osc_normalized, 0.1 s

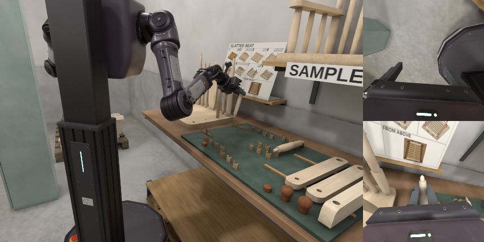R 372 -558 966, 49 -70 -51, -65 -69 32, 17. L 187 269 574, -1 23 -97, -29 -93 -22, 110. Base. Camera -720 -475 1162, 93 20 -32, 22 -98 3

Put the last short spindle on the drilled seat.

[0.017, 0.129, 0.020, -0.013, -0.100, 0.059, 1.00, 0.000, 0.002, -0.001, 0.000, 0.000, 0.000, -1.00, 0.000, 0.000, 0.000]
